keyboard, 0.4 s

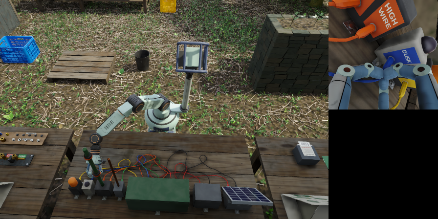R -462 1319 610, -5 57 -82, -88 -42 -24, 0, tips 0 -7 130, 7 4 127, -6 5 131. Base. Camera 1359, 0 74 67, 100 0 0

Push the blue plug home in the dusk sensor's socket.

> r6 w8 z23 thumb 0 -17 6 index 11 7 6 middle -18 11 8 B 0 0 0.1
